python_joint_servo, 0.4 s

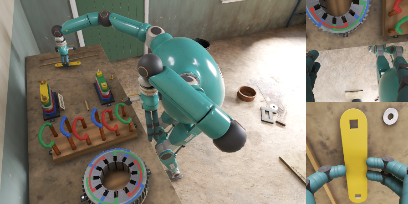R joints 118 69 -111 50 -60 75 91, 634 -451 24, 0 1 -100, 1 100 1, 30, tips 0 -25 129, 12 22 130, -12 22 130. L joints 127 121 -56 130 -47 113 -41, 269 357 271, 0 0 -100, 0 -100 0, 126, tips 0 75 145, 12 -74 147, -12 -74 147. Torso joints 372. Base. Camera 391 832 846, -20 -69 -70, -97 25 3
right.servo_j([2.055, 1.198, -1.929, 0.874, -1.049, 1.308, 1.592])
right.gripper.move(0.030)
right.move_thumb(0.000, -0.025, 0.129)
right.move_index(0.012, 0.022, 0.130)
right.move_middle(-0.012, 0.022, 0.130)
left.servo_j([2.224, 2.110, -0.974, 2.273, -0.824, 1.979, -0.712])
left.gripper.move(0.126)
left.move_thumb(0.000, 0.075, 0.145)
left.move_index(0.012, -0.074, 0.147)
left.move_middle(-0.012, -0.074, 0.147)
torso.move(0.372)
base.move(0.000, 0.000, 0.000)

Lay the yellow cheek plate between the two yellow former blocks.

right.servo_j([2.244, 1.324, -1.973, 1.274, -1.128, 1.304, 1.588])
right.gripper.move(0.015)
right.move_thumb(0.000, -0.020, 0.127)
right.move_index(0.012, 0.018, 0.129)
right.move_middle(-0.012, 0.018, 0.129)
